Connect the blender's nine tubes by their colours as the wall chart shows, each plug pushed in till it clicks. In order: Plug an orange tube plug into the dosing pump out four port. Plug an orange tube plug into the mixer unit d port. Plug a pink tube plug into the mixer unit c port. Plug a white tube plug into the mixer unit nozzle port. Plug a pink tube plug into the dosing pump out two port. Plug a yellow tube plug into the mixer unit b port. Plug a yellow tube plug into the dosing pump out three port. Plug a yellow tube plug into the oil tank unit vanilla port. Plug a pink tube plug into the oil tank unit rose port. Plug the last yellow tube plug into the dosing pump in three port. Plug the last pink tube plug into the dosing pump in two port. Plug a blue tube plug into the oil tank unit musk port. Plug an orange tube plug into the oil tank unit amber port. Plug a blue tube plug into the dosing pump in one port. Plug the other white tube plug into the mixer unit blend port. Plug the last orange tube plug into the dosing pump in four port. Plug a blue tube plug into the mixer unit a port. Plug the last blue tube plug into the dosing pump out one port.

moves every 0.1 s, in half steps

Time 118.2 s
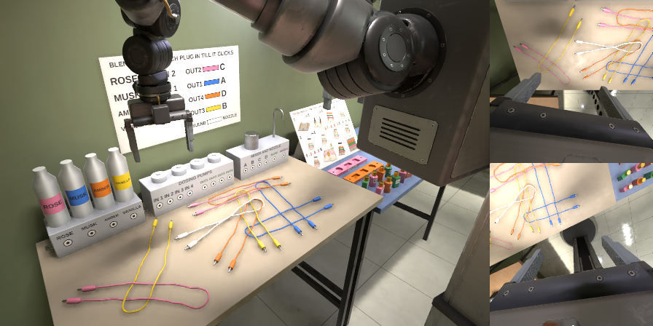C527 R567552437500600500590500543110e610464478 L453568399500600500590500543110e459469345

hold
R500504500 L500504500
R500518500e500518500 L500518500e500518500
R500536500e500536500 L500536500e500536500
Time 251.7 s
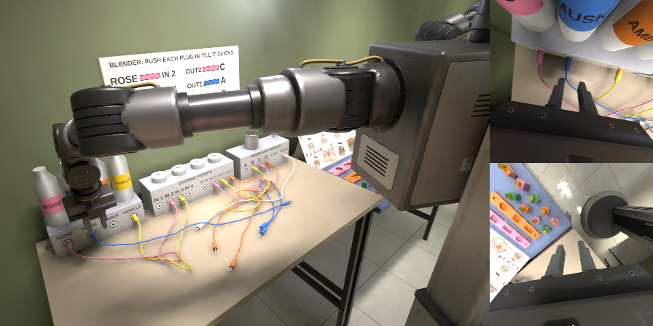C527 R633587470500600500521500402026e688495485 L399624404484597520578501562025e451533349

L615468451502548499500e541498386
L618482456502570499500e544490403
L619490461502584499500e543486420
L618494463502594499500e537482438
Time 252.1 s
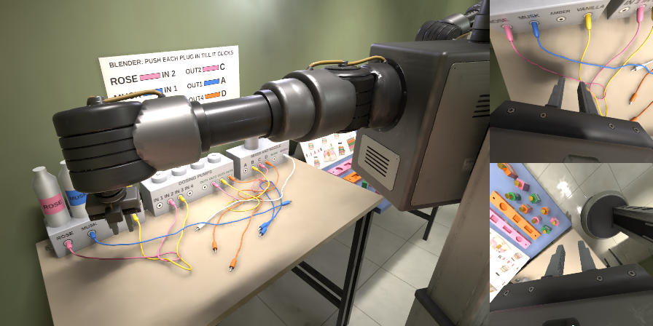C527 R633587470500600500521500402026e688495485 L423619395493596526597501522025e459532328

L617496466501600497500e528484453
L613498471501602497500
L609502476501606497500
L604502479502608496500
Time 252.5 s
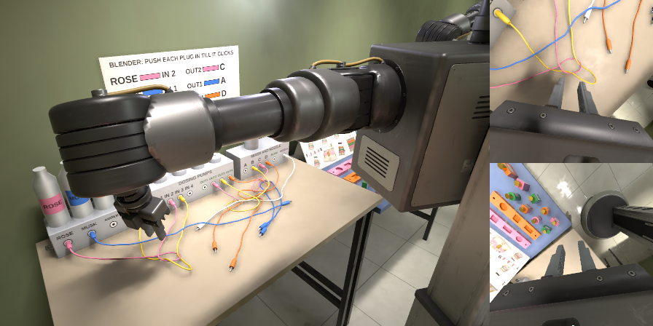C527 R633587470500600500521500402026e688495485 L444619389510596525592501461025e464527321

L600504484502608496500e490482515
L597504486500610496500e480490529
L590506490500610496500e472498543
L583506494500614496500e465502558
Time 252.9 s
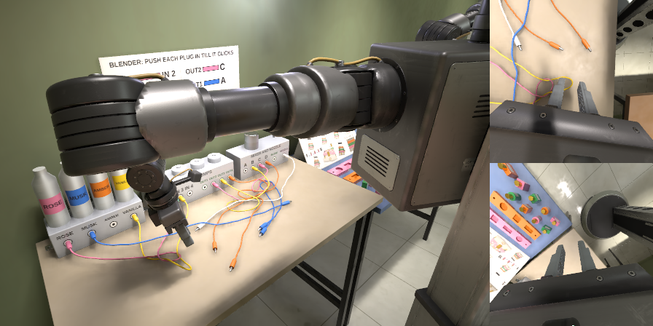C527 R633587470500600500521500402026e688495485 L466620385528596508529500404025e461525327

L574506499500614496500e461506570
L566508505498612497500e457512587
L562508509498614497500e456518601
L552510513498612497500e461526613
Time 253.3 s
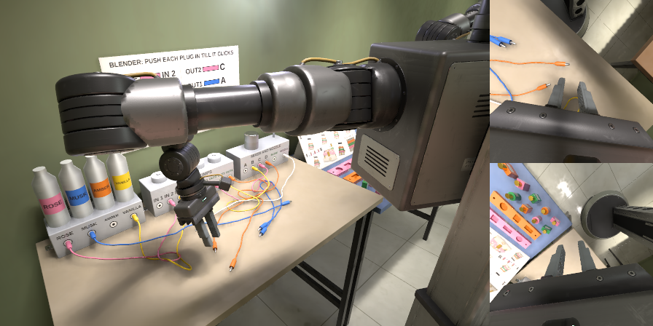C527 R633587470500600500521500402026e688495485 L480621386526595484449500414025e452527344

L546510514498604497500
L530508515499576498500
L515504510498544501500
L508504505498526501500
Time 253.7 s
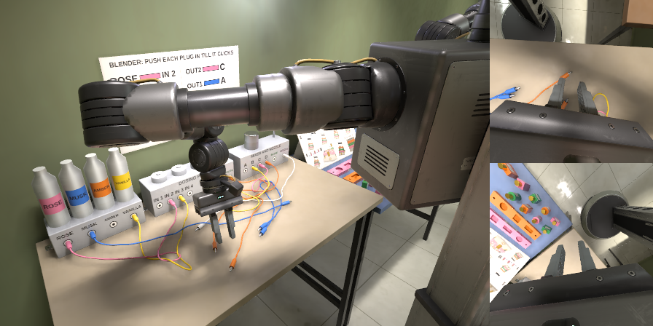C527 R633587470500600500521500402026e688495485 L487623388514595471411500455025e448533362

L507504503499522498500
L508504505499522498500
L508504505500522500500e497510530
Re500500500 L506502506500522500500e497496534
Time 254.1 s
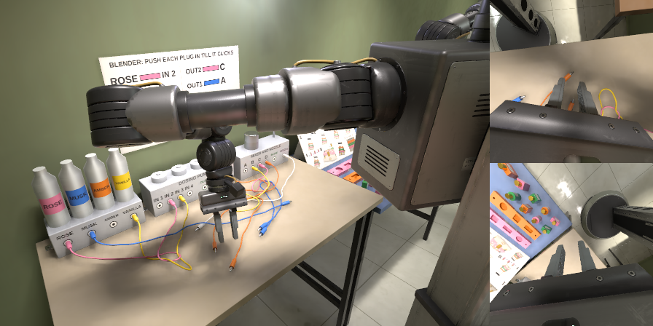C527 R633587470500600500521500402026e688495485 L488624389510594469405500470025e447536368

L506502506500522500500
L504502507500524500500
L505504509498534501500
L511516514497562499500e505506600
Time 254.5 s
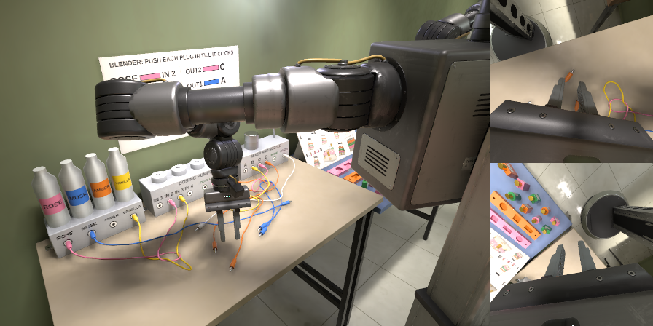C527 R633587470500600500521500402026e688495485 L489624390504594467401500488025e447535377

L513528522497578499500e513512630
L511538519498556501500e516514607
L508538509500526500500e514512562
L503524501
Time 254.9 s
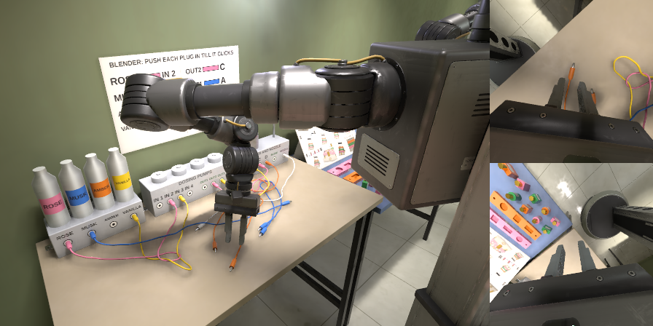C527 R633587470500600500521500402026e688495485 L492631394490594467404500527025e450538397

hold
hold
L501498502500500500500
hold
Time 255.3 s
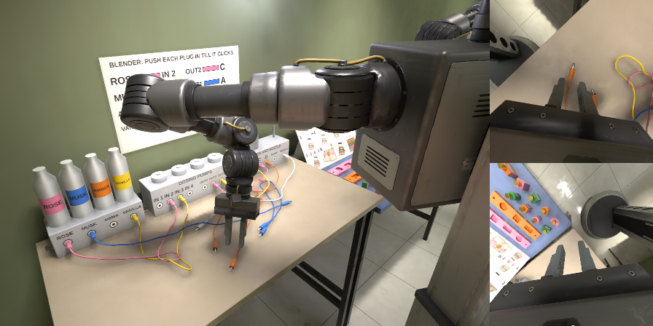C527 R633587470500600500521500402026e688495485 L491632393491594467404500528025e450538398

L500500500
L498518492
L495540484
L493550481
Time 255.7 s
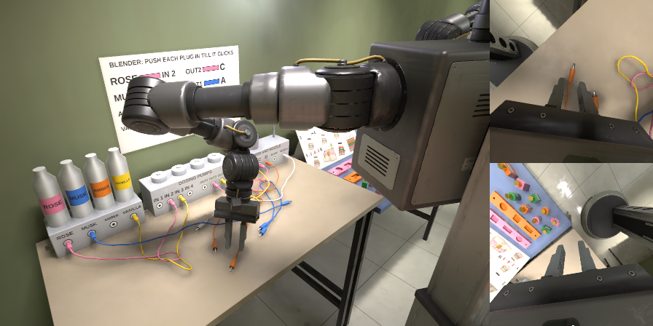C527 R633587470500600500521500402026e688495485 L491636392490594467404500528025e450540397

L494548483
L496538486
L499526491
L500512496
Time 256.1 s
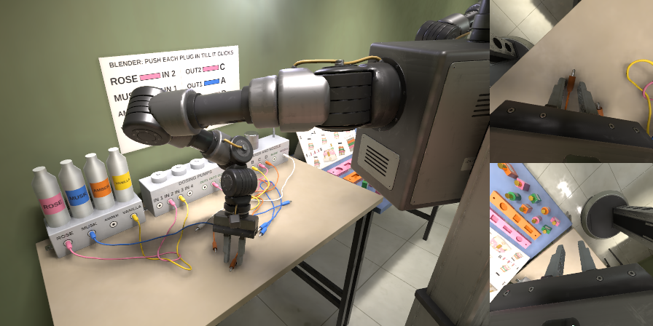C527 R633587470500600500521500402026e688495485 L490645389490594467404500528025e450544396

L501504497
hold
L500500500500500500475
hold
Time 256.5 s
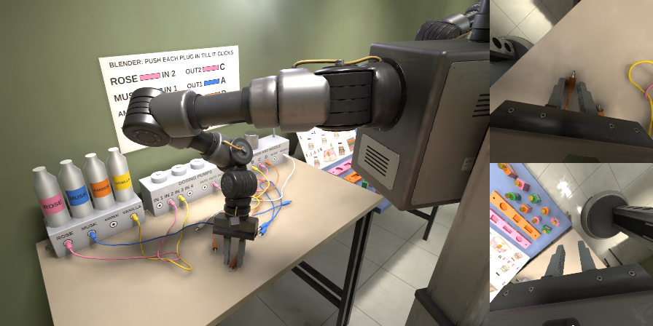C527 R633587470500600500521500402026e688495485 L490645389491594467404500528025e450545396

hold
hold
hold
hold
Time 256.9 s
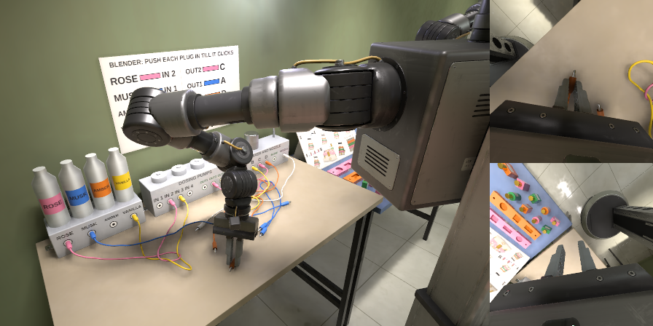C527 R633587470500600500521500402026e688495485 L490645389490594467404500528011e450545396

hold
hold
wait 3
L499500498
hold
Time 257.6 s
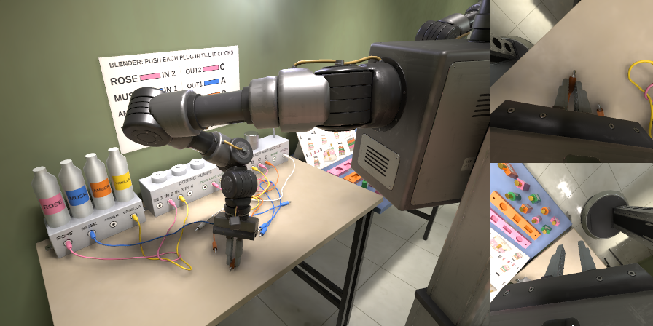C527 R633587470500600500521500402026e688495485 L490645389490594467404500528011e450545396

hold
hold
L500468496500496500500
L498436489500486500500
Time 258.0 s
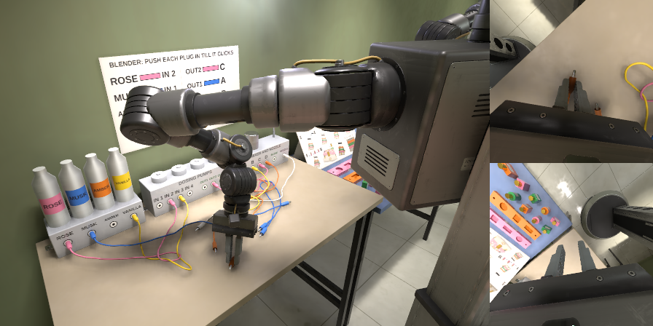C527 R633587470500600500521500402026e688495485 L490641389491594467403500526011e450543395

L497420476500454500500
L495422461498418501500
L493436453498396501500
L489452451499388498500
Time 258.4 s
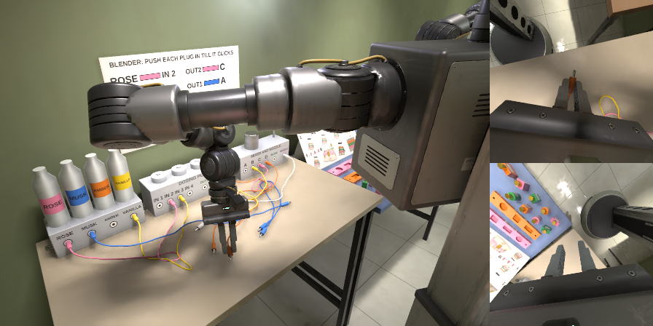C527 R633587470500600500521500402026e688495485 L488626381511594468405500468011e447535367

Re500502500 L483468452499388498500e538472323
L477474458499388498500e549442353
L467476464498386501500e553424379
L461480474499386503500e559440392
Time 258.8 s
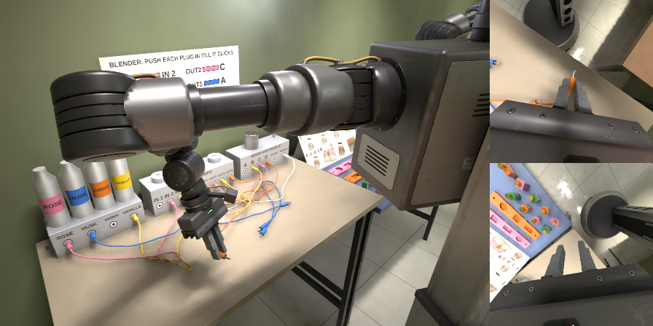C527 R633587470500600500521500402026e688495485 L483621373532594485458500409011e456526335

L457486479501388502500e564466398
L450490483502386499500e567486403
L445492491502388499500e564500417
L438494498500388500500e559508427
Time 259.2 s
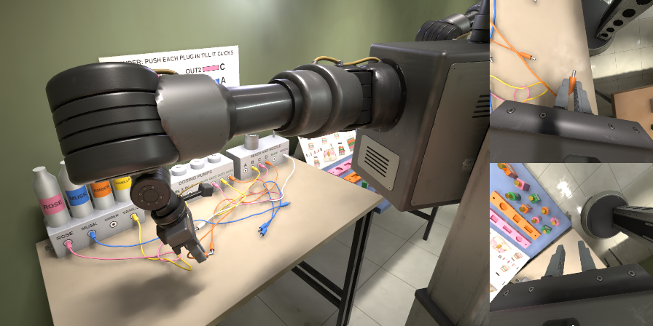C527 R633587470500600500521500402026e688495485 L472619371533594513538500407011e469521315

L433494505498388501500e551516441
L428496513500390500500e543528455
L420498523501392502500e531532470
L413500530500390500500e516536483
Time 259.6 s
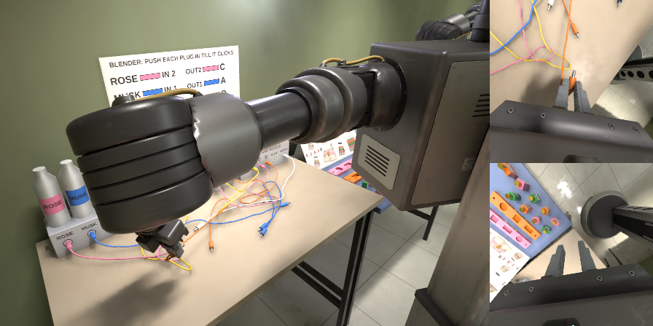C527 R633587470500600500521500402026e688495485 L457618374514594532592500461011e478526305

L409500539498392501500e496536500
L405502548498396501500e477536521
L401504557499404503500e458534542
L398508567501408502500
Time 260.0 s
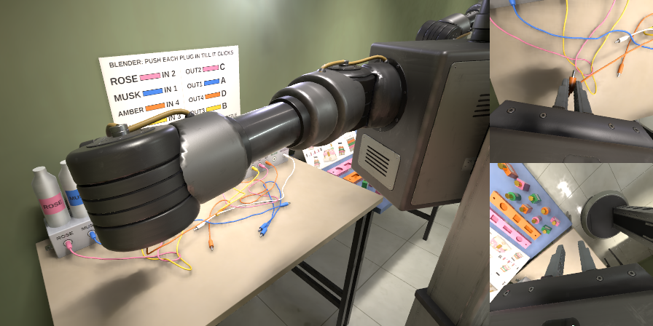C527 R633587470500600500521500402026e688495485 L437619384489594533595500532011e474534309

L400512575501426502500
L400516582500442500500
L406522588498468501500
L412530591
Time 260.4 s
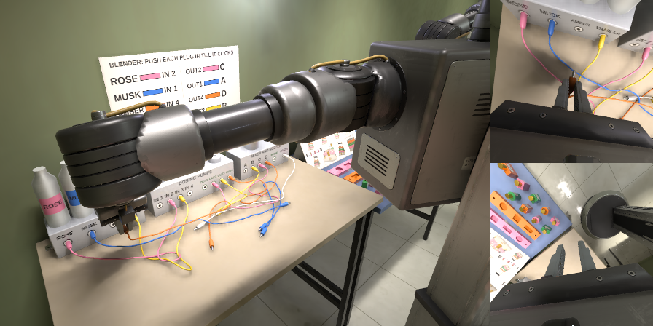C527 R633587470500600500521500402026e688495485 L417623402478594527578500563011e459536328

L421546585
L433558575
L456556550
L475548529
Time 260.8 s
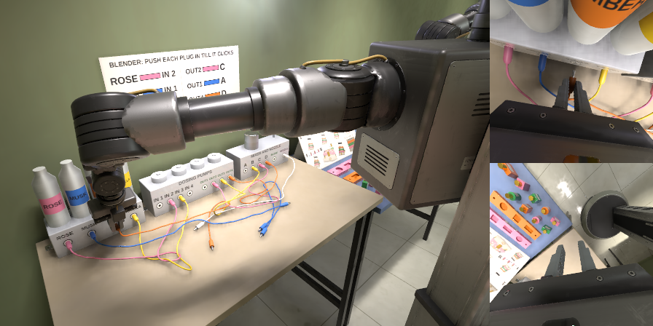C527 R633587470500600500521500402026e688495485 L404634415478594527578500563011e450535352

L492528510
hold
hold
hold
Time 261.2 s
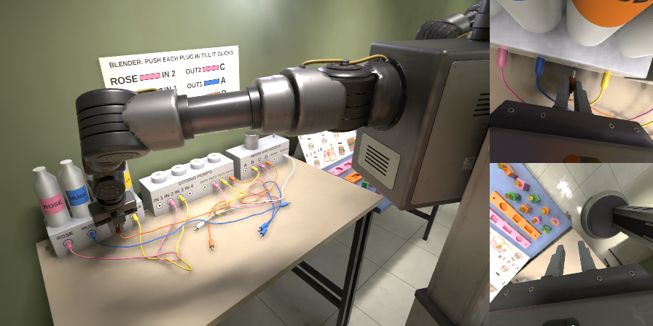C527 R633587470500600500521500402026e688495485 L404636416478594527578500563011e449535356

hold
L500502500
hold
hold
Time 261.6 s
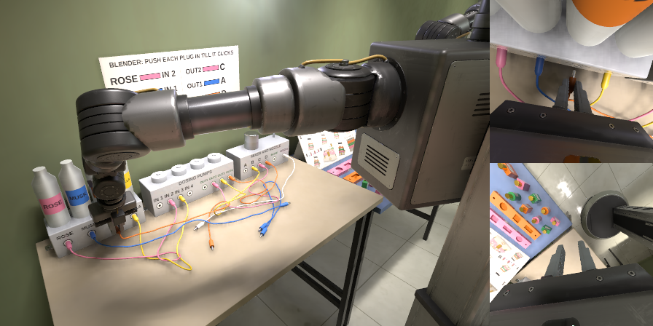C527 R633587470500600500521500402026e688495485 L404637416478594527578500563011e449535356

L498500504
L495502508
L491502512
L489502513
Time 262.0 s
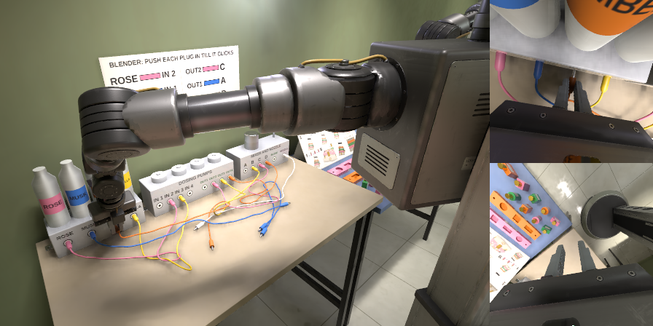C527 R633587470500600500521500402026e688495485 L403637418478594527578500563011e449535358

L487500517
L484500519
L483502522
L482502520
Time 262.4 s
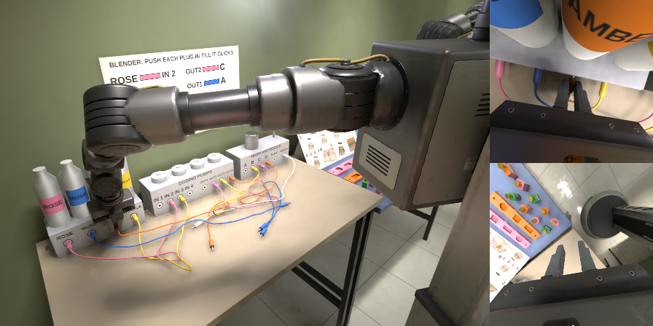C527 R634587469500600500521500402026e688495485 L401637419479594526578500562011e448535362

L484502519
hold
hold
hold
L496502505504500502515
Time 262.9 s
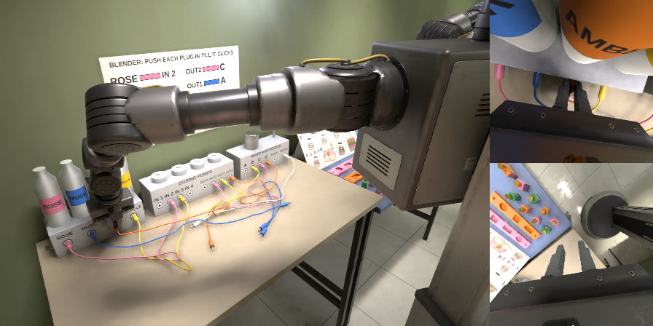C527 R634587469500600500521500402026e688495485 L401637420479594526578500562011e448535364

L500502500
L502502499
L504496495
L513468494500502500500
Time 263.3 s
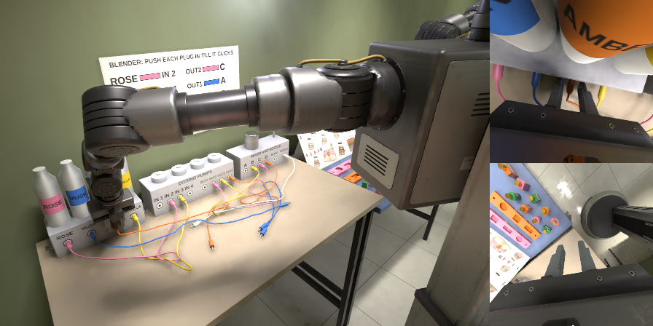C527 R633587470500600500521500402026e688495485 L401636420478594527578500562026e448535362

L526442496500508500500
L554428505497524499500
L585432514496542498500
L611446524496552498500
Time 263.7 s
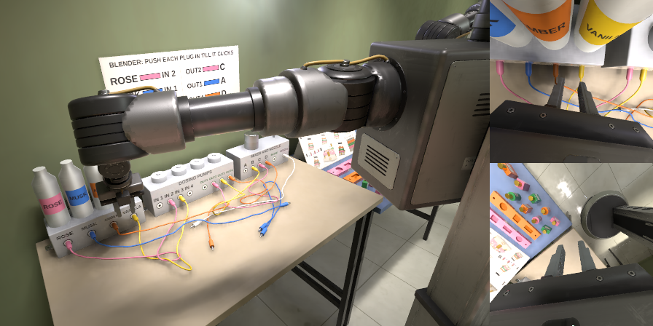C527 R633587470500600500521500402026e688495485 L411624421483594529587500549026e450535351

L622466531495554499500
L627482535493552497500
L629490536493552497500
L631496538496550498500
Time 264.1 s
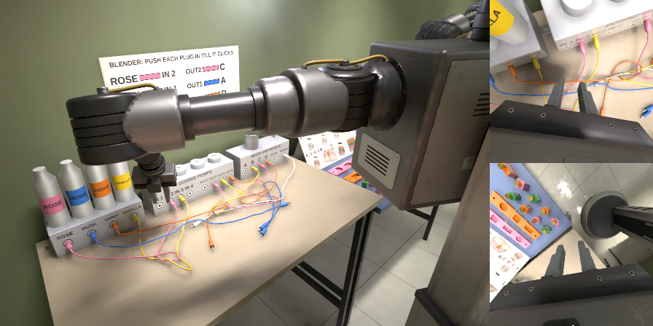C527 R633587470500600500521500402026e688495485 L440619428496595530600501510026e450533350

L628498537496548498500
L629500536495548499500
L627502535495548499500
L628504537495546499500
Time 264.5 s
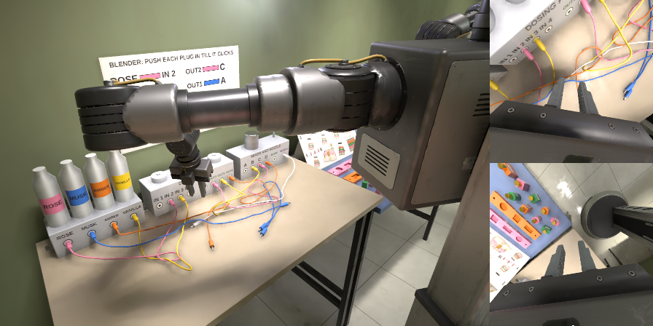C527 R633587470500600500521500402026e688495485 L463619435505596527598501480026e448533360

L625504536496546500500
L627506535496546500500
L626508534496546500500e500502619
L627508535496548500500e511500634
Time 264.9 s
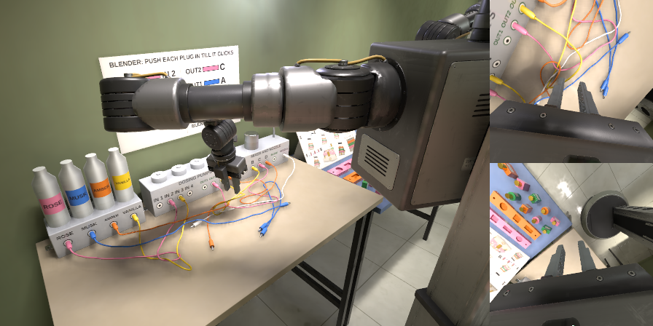C527 R633587470500600500521500402026e688495485 L492620443513597520584500445026e447534381

L622508536497546502500e521502639
L622514536497548502500e532504645
L620518535497548502500
L613526532497550502500
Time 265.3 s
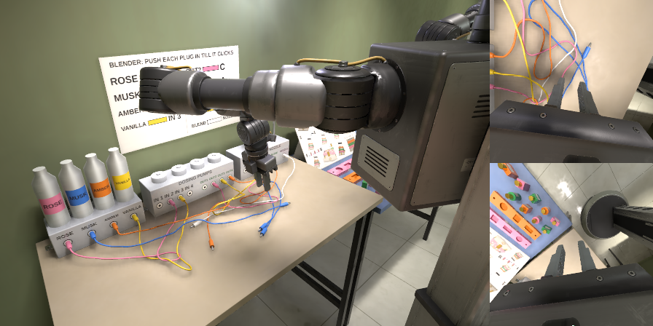C527 R633587470500600500521500402026e688495485 L517624450516598512560500420026e454534411

L601536528497546502500
L571542520498530501500
L538538512
L514524503
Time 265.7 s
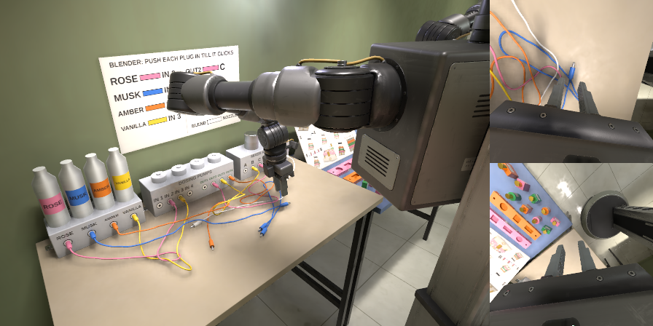C527 R633587470500600500521500402026e688495485 L530632454517598508545499411026e464541429

L502510499502500499500
L499500498
hold
hold
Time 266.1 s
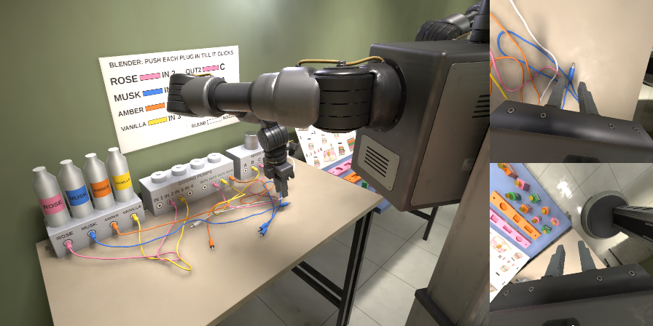C527 R633587470500600500521500402026e688495485 L530632454517598508545500411026e465542430

hold
L510522505500500500492
L520542509
L522554510e523534523
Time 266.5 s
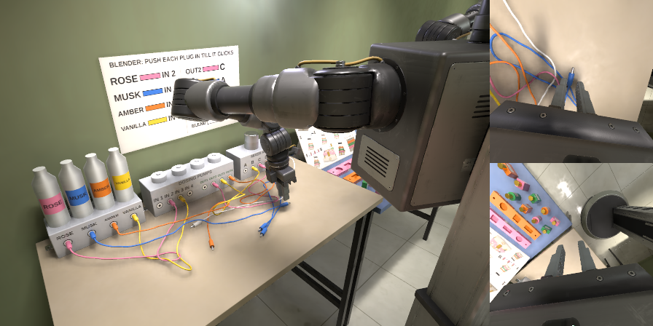C527 R633587470500600500521500402026e688495485 L533638455517598508545499411018e467545432

L517550508501502502500
L510542505
L504526502
L493514497
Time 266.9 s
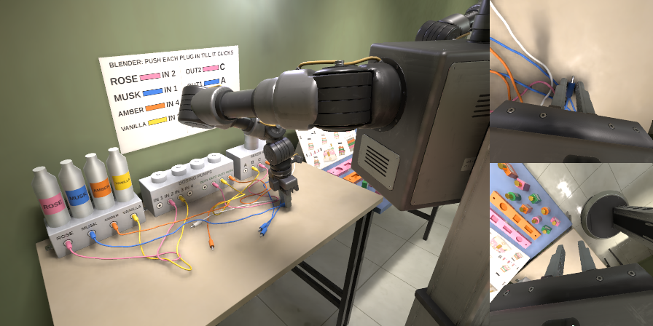C527 R633587470500600500521500402026e688495485 L535645456517598508544500410018e470550434

L486504492
L488500491
hold
hold
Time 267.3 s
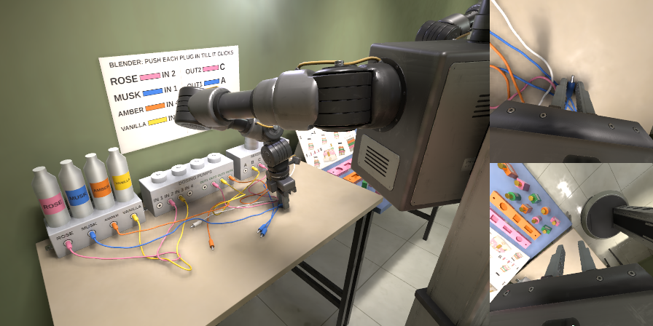C527 R633587470500600500521500402026e688495485 L533645455517598509544500410018e468551432

hold
L493500497499498498500
L487500494499496498482
hold
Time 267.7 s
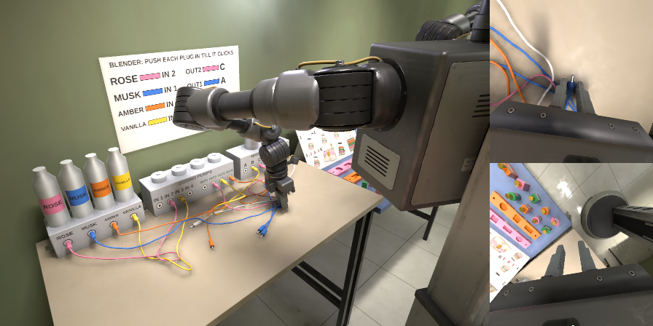C527 R633587470500600500521500402026e688495485 L531645454517598508546500411014e467551430

hold
L500500500
L500500500
hold
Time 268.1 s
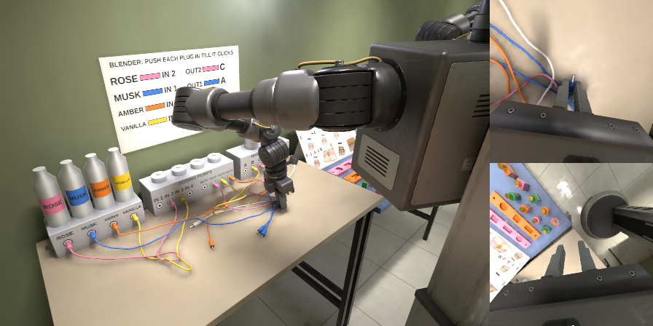C527 R633587470500600500521500402026e688495485 L531646454517598508546500411012e467551430

hold
L500500500500500500510
L500500500500500500507
hold
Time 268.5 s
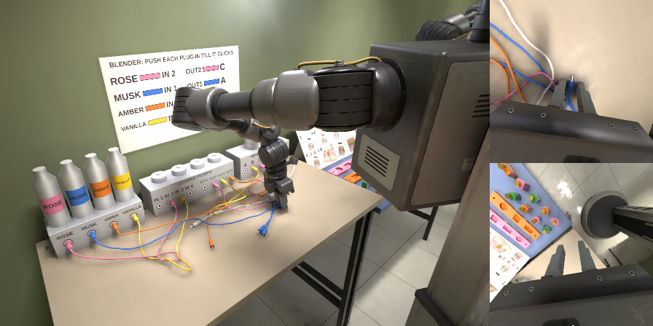C527 R633587470500600500521500402026e688495485 L531646454517598508546500411019e467551430

hold
hold
hold
L493500497502498499500
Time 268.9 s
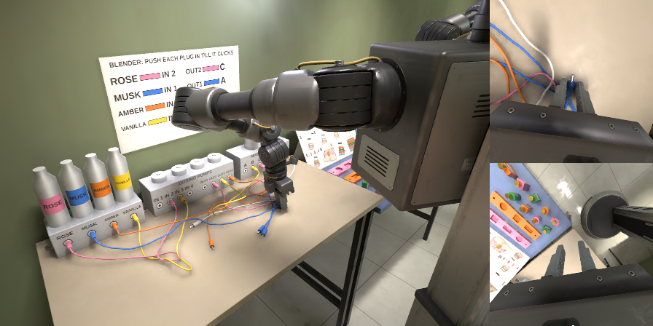C527 R633587470500600500521500402026e688495485 L531646454517598508546500411018e467551430

L490500495502494499481
L490500495
L496500498
hold
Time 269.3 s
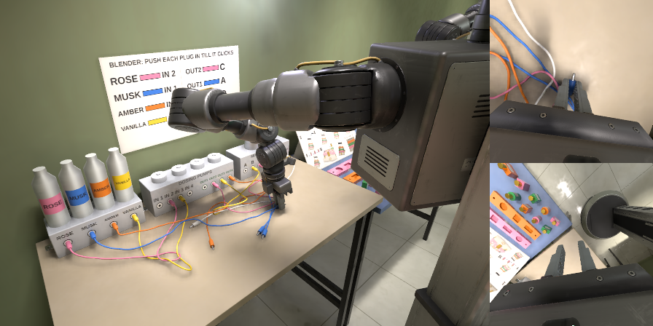C527 R633587470500600500521500402026e688495485 L529646453517598510548500412012e465551428

hold
hold
hold
hold
L499466498
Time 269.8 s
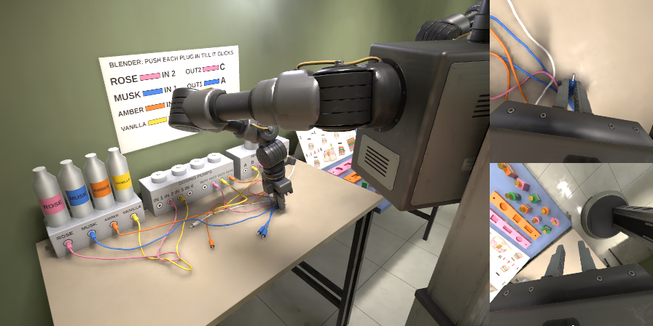C527 R633587470500600500521500402026e688495485 L529646453517598510548500412012e465551428

L491434494
L461416474500498500500
L428420450498494501500e445434417
L407430435500486500500
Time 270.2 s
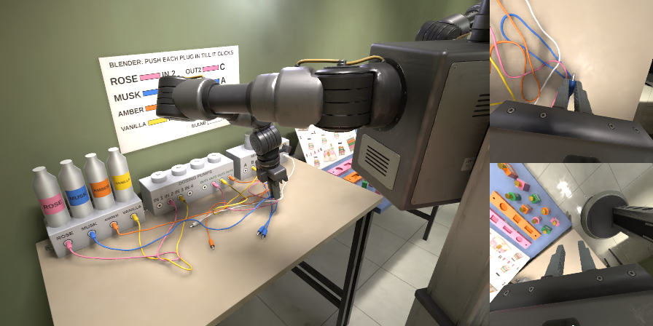C527 R634587470500600500521500402026e688495485 L522631449517598510550500413012e458540419

L397440427500478500500
L393446424500472500500
L394450426498468501500
L394448426498464501500
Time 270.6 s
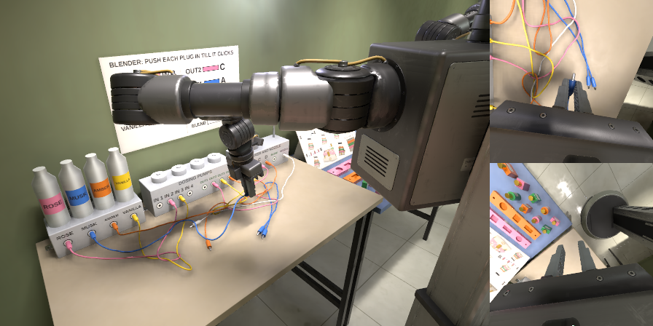C527 R633587470500600500521500402026e688495485 L500619434515598513565500424012e447533385

L395448428500462500500
L394450426500460500500
L394452426498458501500
L394450426498454501500e533496373
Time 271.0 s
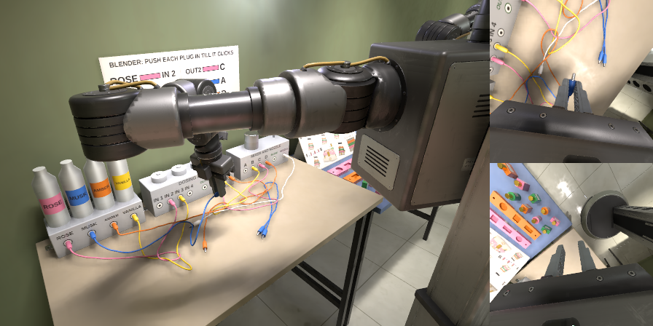C527 R633587470500600500521500402026e688495485 L478608419511598517584500445012e450534351

L395448428498454501500e539468390
L392448425498452501500e541444402
L392448425500452500500e545430419
L393448427500452500500e543418436
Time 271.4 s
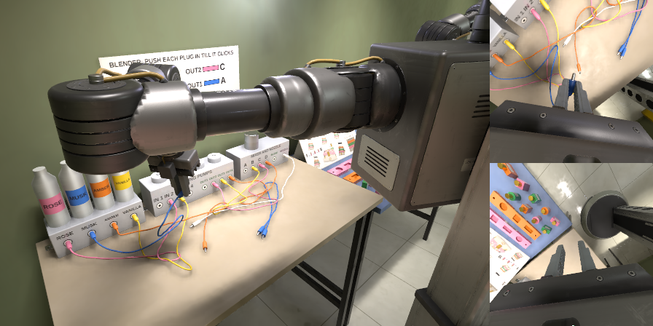C527 R633587470500600500521500402026e688495485 L457597403505598519597499476012e459524330

L393446427498452501500e541406456
L393446427499452503500e541406471
L395452435501454502500e531424486
L403472463501456502500
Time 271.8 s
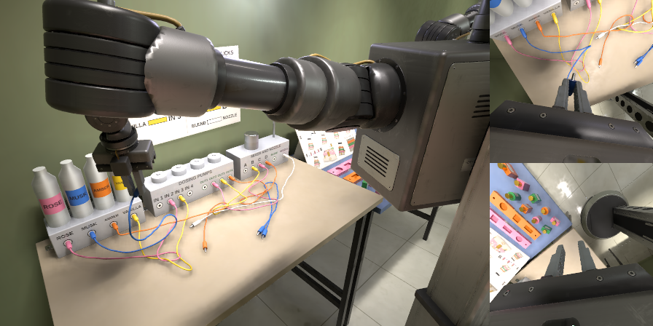C527 R633587470500600500521500402026e688495485 L434587389499598520599499510012e466506324

L421502501501456502500
L463542551498458501500
L503570590498462501500
L527582610498464501500
